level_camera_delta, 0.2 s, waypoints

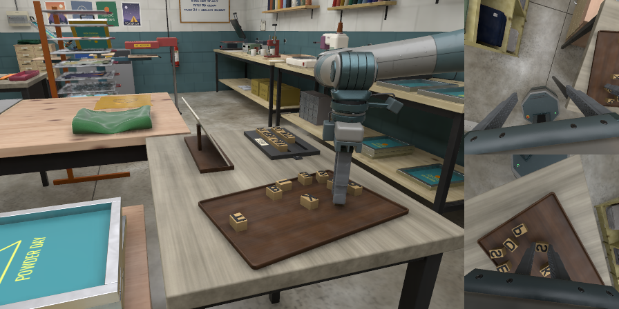R 228 333 637, 0 100 0, -22 0 -98, 31. L 364 142 316, 0 100 0, -64 0 77, 128. Base. Camera 361, 0 35 94, 100 1 0

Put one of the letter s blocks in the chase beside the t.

R500478500500500500470 L500500500 B500500500
